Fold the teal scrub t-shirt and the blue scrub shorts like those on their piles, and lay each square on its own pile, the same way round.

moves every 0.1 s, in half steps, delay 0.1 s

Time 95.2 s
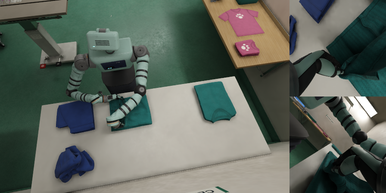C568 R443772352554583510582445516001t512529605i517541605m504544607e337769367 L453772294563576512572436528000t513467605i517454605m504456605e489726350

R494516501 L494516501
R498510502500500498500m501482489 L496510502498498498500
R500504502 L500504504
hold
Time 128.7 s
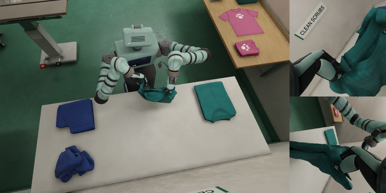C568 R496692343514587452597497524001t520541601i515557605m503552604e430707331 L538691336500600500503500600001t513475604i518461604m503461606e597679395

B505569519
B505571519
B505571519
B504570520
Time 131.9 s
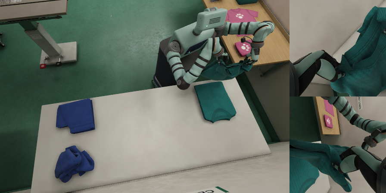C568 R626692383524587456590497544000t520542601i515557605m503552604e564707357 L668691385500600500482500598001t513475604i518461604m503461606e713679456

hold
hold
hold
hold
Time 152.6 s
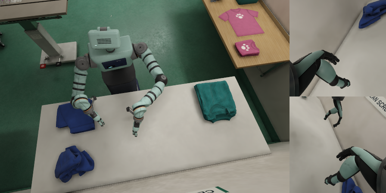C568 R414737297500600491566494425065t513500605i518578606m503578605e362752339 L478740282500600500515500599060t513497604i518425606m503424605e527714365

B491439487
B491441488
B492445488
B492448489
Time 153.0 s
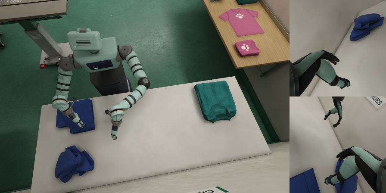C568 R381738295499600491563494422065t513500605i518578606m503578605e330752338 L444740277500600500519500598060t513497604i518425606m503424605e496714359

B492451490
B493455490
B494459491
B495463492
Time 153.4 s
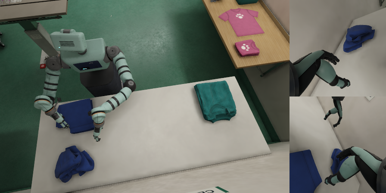C568 R355738294499600491560494420065t513500605i518578606m503578605e305752339 L417740275500600500522500597060t513497604i518425606m503424605e471715354

B495467493
B496472494
B497477495
B497481496
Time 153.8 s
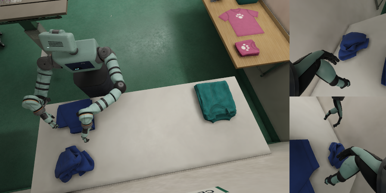C568 R336738294499600491558494419065t513500605i518578606m503578605e285752341 L398740273500600500525500597060t513497604i518425606m503424605e451715351

B498486497
B499491498
B499496499
hold
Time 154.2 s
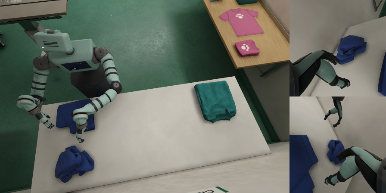C568 R331738294499600491558494419065t513500605i518578606m503578605e280752341 L393740273500600500525500597060t513497604i518425606m503424605e447715351

hold
hold
hold
L495498493496498500500t500501500i500499500m500499500
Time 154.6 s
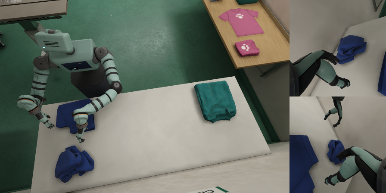C568 R331737294499600491558494419065t513500605i518578606m503578605e279752341 L394740273500600500525500597060t513497604i518425606m503424605e446715351

L490498485492498499500t500506500i500493500m500493500
L487500476490498499500t500507500i500492500m500493500
L484504470486496498500
L482506466482494498500
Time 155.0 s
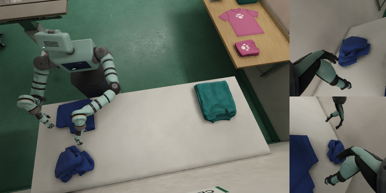C568 R331738294499600491558494419065t513500605i518578606m503578605e279752341 L391741267501600493523507597074t513504604i518417606m503418605e442715349

L480510463482494498500
L480514463482494498500
L482514464480494498500
L482516466480496500500
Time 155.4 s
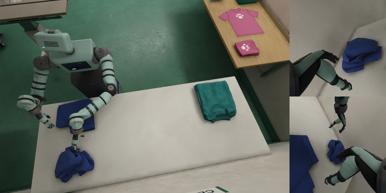C568 R331738294499600491558494419065t513500605i518578606m503578605e279752341 L386744258504598479519520596075t513504604i518417606m503417605e435718347

L484518468480496500500
L486520468482494498500
L485522470482492498500
L485524472482492500500
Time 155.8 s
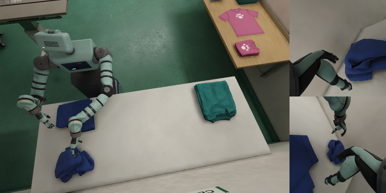C568 R331738294499600491558494419065t513500605i518578606m503578605e279752341 L383749250506595468516531594075t513504604i518417606m503417605e429720346

L487528472484490502500
L489530476486490502500
L490528483486492502500
L493522487490494503500
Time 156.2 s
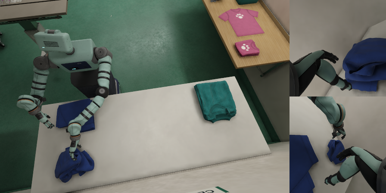C568 R331738294499600491558494419065t513500605i518578606m503578605e279752341 L380756243507590457508543590075t513504604i518417606m503417605e419725346

L497516492492496501500
L500506498
hold
hold
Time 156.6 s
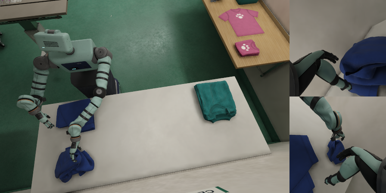C568 R331738294499600491558494419065t513500605i518578606m503578605e279752341 L379759241508588454506546589075t513504604i518417606m503417605e415726346

hold
hold
L503496506
L503496508
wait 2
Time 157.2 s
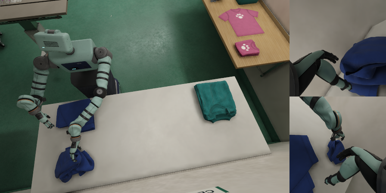C568 R331738294499600491558494419065t513500605i518578606m503578605e279752341 L379759241508588454506546589075t513504604i518417606m503417605e416726346

hold
L502502502498500500500
L502508500496500500500
L500514498494502497500
L500516496494502497500
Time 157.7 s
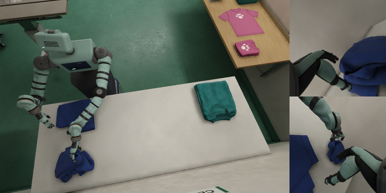C568 R331738294499600491558494419065t513500605i518578606m503578605e279752341 L379760241508588453507547588075t513504604i518417606m503417605e415727347

L501518494492502497500
L501518494492502497500
L500514498494502499500
L502508502496502500500
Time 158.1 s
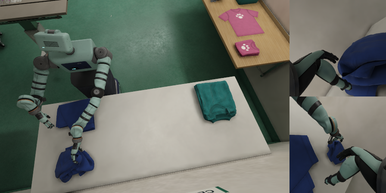C568 R331738294499600491558494419065t513500605i518578606m503578605e279752341 L379766238509585448509552585075t513504604i518417606m503417605e408729348

hold
hold
hold
L501496506
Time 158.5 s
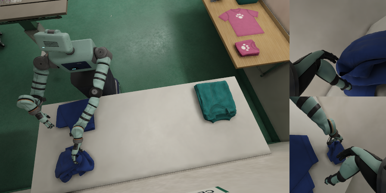C568 R331738294499600491558494419065t513500605i518578606m503578605e279752341 L379767237509584447510553584075t513504604i518417606m503417605e407729348

Lt500497500i500502500m500503500
Lt500494500i500504500m500505500
Li500504500
Lt500495500i500504500m500505500
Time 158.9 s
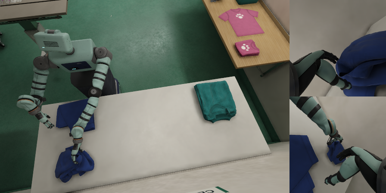C568 R331738294499600491558494419065t513500605i518578606m503578605e279752341 L378767237509584447510553584070t513502604i518419606m503420605e405729348

Lt500495500i500504500m500505500
Lt500495500i500504500m500505500
Lt500495500i500504500m500505500
Lt500495500i500504500m500505500
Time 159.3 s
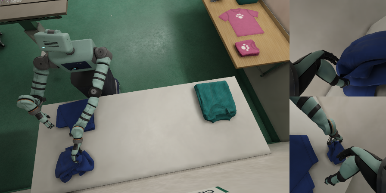C568 R331738294499600491558494419065t513500605i518578606m503578605e279752341 L379767237509584447510553584057t513495604i518424606m503426605e405729348

Lt500495500i500504500m500505500
Lt500496500i500504500m500505500
Lt500496500i500504500m500505500
Lt500496500i500504500m500505500
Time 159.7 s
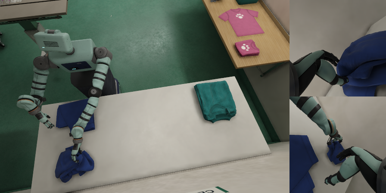C568 R331738294499600491558494419065t513500605i518578606m503578605e279752341 L379767237509584447510553584047t513490604i518429606m503432605e405729348

Lt500496500i500505500m500505500
Lt500496500i500505500m500505500
Lt500496500i500505500m500505500
Lt500496500i500505500m500505500
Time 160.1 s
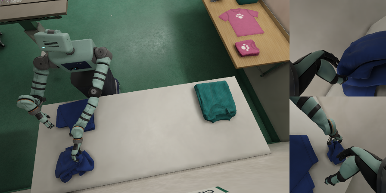C568 R331738294499600491558494419065t513500605i518578606m503578605e279752341 L379767237509584447510553584036t513485604i518434606m504438605e405729348

Lt500496500i500506500m500505500
Lt500496500i500506500m500505500
Lt500496500i500506500m500505500
Lt500496500i500506500m500505500
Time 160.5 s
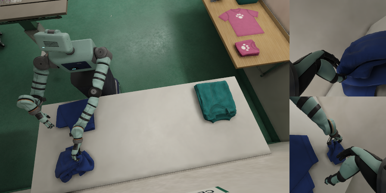C568 R331738294499600491558494419065t513500605i518578606m503578605e279752341 L379767237509584447510553584026t513481605i518441606m504444605e405729348

Lt500496500i500506500m500506500
Lt500495500i500506500m500506500
Lt500495500i500507500m500506500
Lt499495500i500507500m500506500
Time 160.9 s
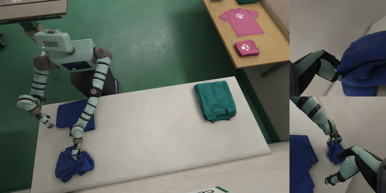C568 R331738294499600491558494419065t513500605i518578606m503578605e279752341 L379767237509584447510553584015t513477605i518448606m504451606e405729348

Lt499495500i500507500m500506500
Lt499494499i500508499m500507499
Lt500493499i500508498m500508498
Lt500493500i500507498m500507499
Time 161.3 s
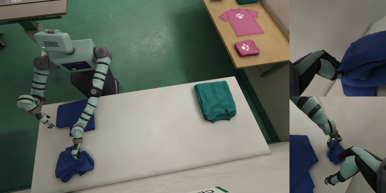C568 R331738294499600491558494419065t513500605i518578606m503578605e279752341 L379767237509584447510553584005t513473605i518455606m503456606e405729348

Lt500495500
Lt501483494i498511496m501507496
Lt503467484i497521489m502513492
Lt505458474i496528483m502517489
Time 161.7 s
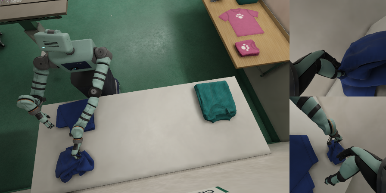C568 R331738294499600491558494419065t513500605i518578606m503578605e279752341 L378767237509584447510553584000t513472605i517458605m503459606e405729348

Li497527483
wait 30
L505486511498500500500
L507476513
L506468515498500500500
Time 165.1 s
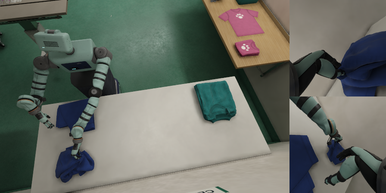C568 R331738294499600491558494419065t513500605i518578606m503578605e279752341 L379766237509584446510553584000t513471605i518459605m503459607e408729348

L506460517
L508454519498500500500
L508452519e535484496
L508450517498500500500e529480497
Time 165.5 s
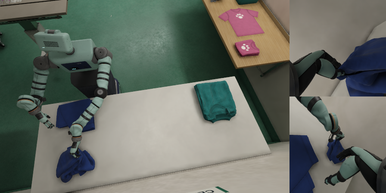C568 R331738294499600491558494419065t513500605i518578606m503578605e279752341 L380757240510583445510554583000t514471605i518459605m503459607e420727347

L508448515496500500500e524482499
L508450517
L508452517498500500500
L506454515
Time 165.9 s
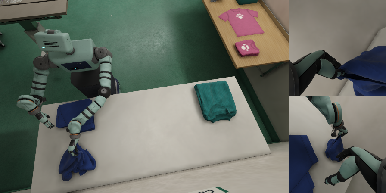C568 R331738294499600491558494419065t513500605i518578606m503578605e279752341 L381748242510582443510556582000t513471605i518459605m503459607e425724346

L507458513498500500500
L505466511
L505474509498500500500
L503484506
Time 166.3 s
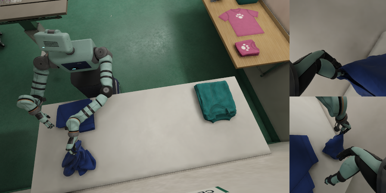C568 R331738294499600491558494419065t513500605i518578606m503578605e279752341 L382739245510581442510557582000t513471605i518459605m503459607e429721347

L501492506
hold
hold
hold
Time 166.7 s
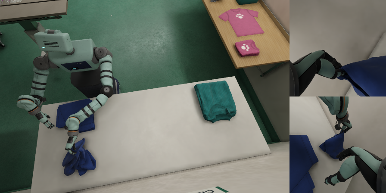C568 R331738294499600491558494419065t513500605i518578606m503578605e279752341 L382738245510581442510557581000t513471605i518459605m503459607e429721347

hold
L502496502
hold
hold
L500496504
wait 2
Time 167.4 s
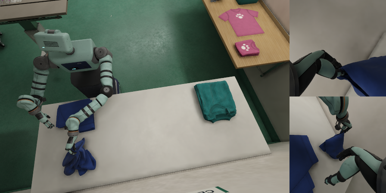C568 R331738294499600491558494419065t513500605i518578606m503578605e279752341 L382738245510581442510557581000t513471605i518459605m503459607e429721347

L503482506
L505464509
L507448511498500502500
L508438513498498502500e508470499
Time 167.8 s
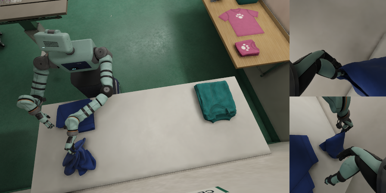C568 R331738294499600491558494419065t513500605i518578606m503578605e279752341 L383733245510581442510557581000t513471605i518459605m503459607e430718347

L512428516498498500500e510462499
L516424516498498500500e512468503
L518422518498498502500e512468503
L520424521496498502500e514468504
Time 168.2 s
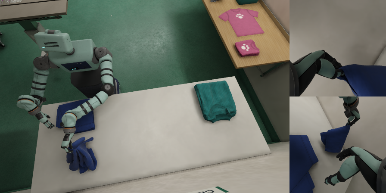C568 R331738294499600491558494419065t513500605i518578606m503578605e279752341 L385720248510580441509558581000t513471605i518459605m503459607e433712347

L522426521e513470506
L524428521498498502500e513470506
L525428523496496503500e515472506
L529428524496494503500e517472508
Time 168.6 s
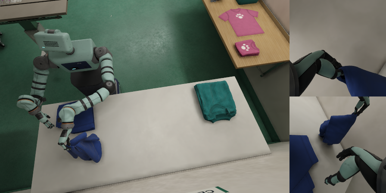C568 R331738294499600491558494419065t513500605i518578606m503578605e280752342 L389704251510579439507560579000t513471605i518459605m503459607e437705348

L535426526496494503500
L539426529496496503500
L543428531496496503500
L547432532496494503500
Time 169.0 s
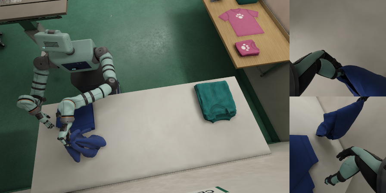C568 R331738294499600491558494419065t513500605i518578606m503578605e279752341 L397689256510577437503563577000t513471605i518459605m503459607e442699351

L547440532496494502500
L549448530496494503500
L551458530496496503500
L552468533496496502500e540492523
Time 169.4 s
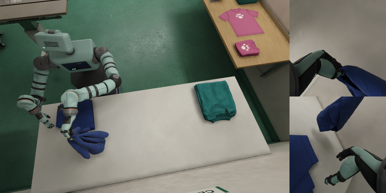C568 R331738294499600491558494419065t513500605i518578606m503578605e279752341 L407676263511575435498566575000t513471605i518459605m503459607e449695354

L554474533498496502500
L556476533498496504500
L559478531
L563480532498498502500
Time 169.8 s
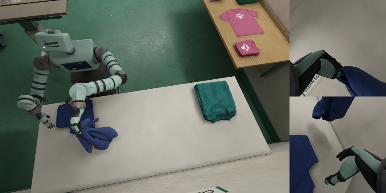C568 R331738294499600491558494419065t513500605i518578606m503578605e279752341 L421670270511573433494568573000t513471605i518459605m503459607e461694362

L564482534498496502500
L568482536498496504500
L570486537498496504500
L570486537496496502500e543504543
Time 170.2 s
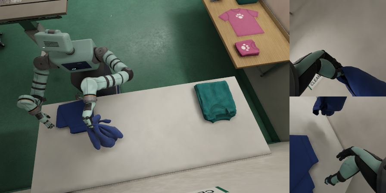C568 R331738294499600491558494419065t513500605i518578606m503578605e279752341 L436667277511572432491569572000t513471605i518459605m503459607e471695370

L566490534e539500545
L563492530498498502500
L549492526
L536496520500498502500
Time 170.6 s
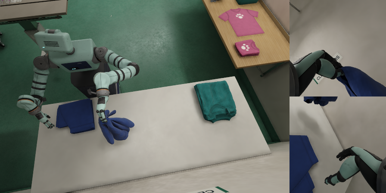C568 R331737294499600491558494419065t513500605i518578606m503578605e280752342 L449665283512571430489571570000t513471605i518459605m503459607e478695378

L519494510
hold
hold
hold
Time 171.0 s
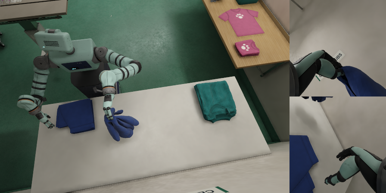C568 R332738294499600491558494419065t513500605i518578606m503578605e280752342 L455665285511571430488571570000t513471605i518459605m503459607e480695381

hold
hold
L496496503
hold
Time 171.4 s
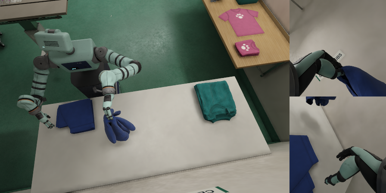C568 R331737294499600491558494419065t513500605i518578606m503578605e280752342 L455665285512571430488571570000t513471605i518459605m503459607e480695381

hold
hold
R510498497500496500500t500502500i500498500m500498500
R525500491500490500500t500504500 L498494504
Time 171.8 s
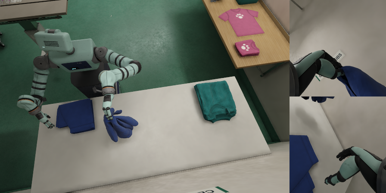C568 R331738294499600491558494419065t513500605i518578606m503578605e280752342 L454666285512571430488571570000t513471605i518459605m503459607e480695381

R538502486500486500500t501518500i500489500m500494500
R548504484500482500500t500502500i500499500m500499500
R555504480498480500500t500497500e564508490
R559504479498478500500e568506490
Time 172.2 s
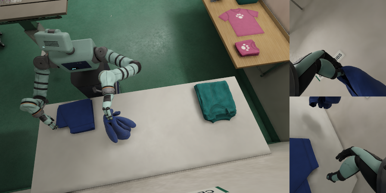C568 R340739291499600492566494425049t513511605i518571606m503574605e288752340 L454665285512571430488571570000t513471605i518459605m503459607e480695381

R563506477498478500500e563500492
R563506477498478498500e559494493
R561506479499478494500e553496498
R559506479495480489500
